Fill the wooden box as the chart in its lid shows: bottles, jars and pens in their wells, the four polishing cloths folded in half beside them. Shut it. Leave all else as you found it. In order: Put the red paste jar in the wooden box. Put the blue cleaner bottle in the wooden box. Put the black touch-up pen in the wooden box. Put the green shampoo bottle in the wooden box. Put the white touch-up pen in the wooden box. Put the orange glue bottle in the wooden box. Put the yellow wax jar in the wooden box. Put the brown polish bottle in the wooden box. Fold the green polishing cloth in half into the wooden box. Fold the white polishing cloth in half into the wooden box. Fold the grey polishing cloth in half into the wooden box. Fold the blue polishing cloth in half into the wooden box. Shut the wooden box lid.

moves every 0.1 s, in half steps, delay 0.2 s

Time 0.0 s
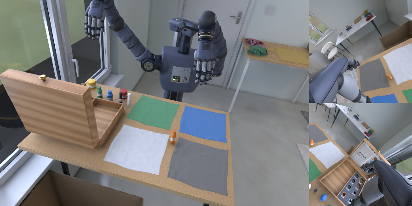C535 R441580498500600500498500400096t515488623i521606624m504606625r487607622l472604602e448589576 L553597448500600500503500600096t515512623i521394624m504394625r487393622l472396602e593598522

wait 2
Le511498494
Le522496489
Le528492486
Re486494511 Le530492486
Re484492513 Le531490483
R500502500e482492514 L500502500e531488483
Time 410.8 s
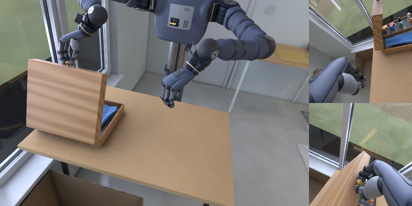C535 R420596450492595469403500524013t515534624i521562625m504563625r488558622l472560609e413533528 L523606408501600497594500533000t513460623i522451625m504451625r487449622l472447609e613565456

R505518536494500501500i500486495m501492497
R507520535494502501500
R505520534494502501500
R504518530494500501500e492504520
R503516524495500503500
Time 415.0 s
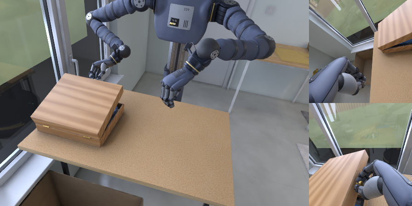C535 R432645498482568429403500525008t516535624i521554623m504562625r488556621l472558609e416591583 L523606408501600497594500533000t514460623i522452625m504451625r487449622l472447609e613565456

R504534507494500501500t498520492i499500500m501488494e534532536
R501528506494500501500t499522491i500499500m501487494e531524531
R501522504t498519493e521516522 Li500498500
R500514502498500500500t497519493e515512513
Rt497520491i500498499m500486493e507506507
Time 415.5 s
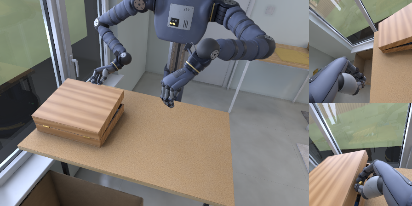C535 R432654501481564425403500525006t517537624i520554623m505562625r488556621l472558609e425598591 L523606408501600497594500533000t514460623i522451625m504451625r487449622l472447609e613565456

hold
R500500498t496520491
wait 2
R500502500
R500504500e508506509
R502506500e515510513
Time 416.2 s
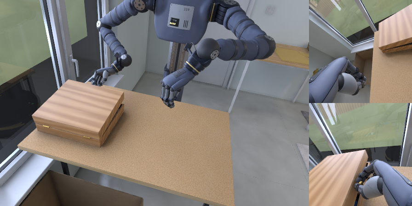C535 R432656501481563425403500525005t517538623i520553623m504562625r488556621l472558609e426599592 L523606408501600497594500533000t513460623i522451625m504451625r487449622l472447609e613565456

R502508500t495520492i500499500e515510513
R500510502500498500500e515508511
R500512502e515508511
R502510500e514510509
R502510500e514510509
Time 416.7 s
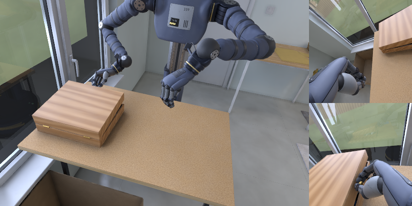C535 R433658502481563425403500524005t517538624i520553623m504562625r488556621l472558609e430602596 L523606408501600497594500533000t513460623i522451625m504451625r487449622l472447609e613565456

R500512500e514510509
R500510500502500500500t494519491i501500500m500485492e516508509
R502510500e516508509 Li501498500
R502510500e514508509
R502512500e514510509
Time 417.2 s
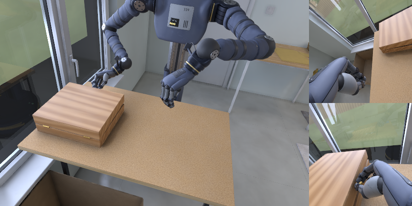C535 R433661502481564425403500525004t517538624i520553623m503562625r488556621l472558609e435605598 L523606408501600497594500533000t513460623i522451625m504451625r487449622l472447609e613565456

R500512500e516508509
R502510500t493518492e516508509
R502510500502498500500t501521490i500494498m502493498r500499500l500499500e516508509
R502510500e516508509
R500500500500500500500e493496497
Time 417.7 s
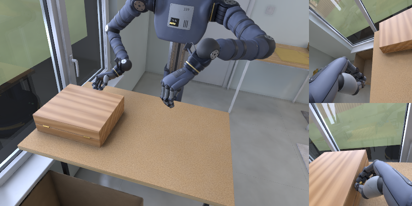C535 R433664503480563425403500525004t517539623i520553623m503561624r488556621l472558609e439607601 L523606408501600497594500533000t514460623i522452625m504451625r487449622l472447609e613565456

hold
R500500498t499517492m500491497 Li500498500
hold
hold
Rt499518492
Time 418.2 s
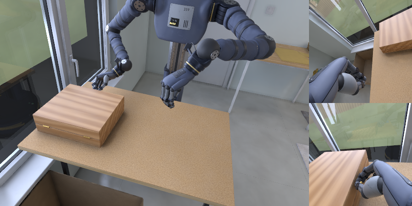C535 R433664503481564425403499525000t519542622i521552622m504562625r488555621l472557609e439607600 L523606408501600497594500533000t514460623i522452625m504451625r487449622l472447609e613565456

Rt498515494i500496499r500501500l500501500
R500500498502498498500t497504498i500503501m501497499r500506500l500506500
Rt496489502i500512503m501503500r500508500l500507500
R500502498500500500500t496484502i500514502m500505499r500508500l500511500
Rt495483502i501517503m500505500r500509500
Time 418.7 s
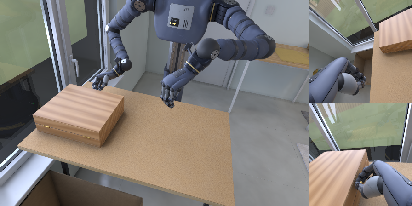C535 R433664503482564426403500524008t518537623i520555623m504565626r488561621l472563609e438606600 L523606408501600497594500533000t514460623i522452625m504451625r487449622l472447609e613565456

Rt497488501i501515502m500504500l500506500
Rt499496500i501512502m500501500
Rt500501500i501511502
Rt501495500i501516501m500506500r500507500l500507500 Lt500501500i501493502m500496501r500496501l499497501
R498500498t501486500i501525499m500514500r500512500l500515500e507502507 Lt500520503i502476504m499477504r499480504l496484503
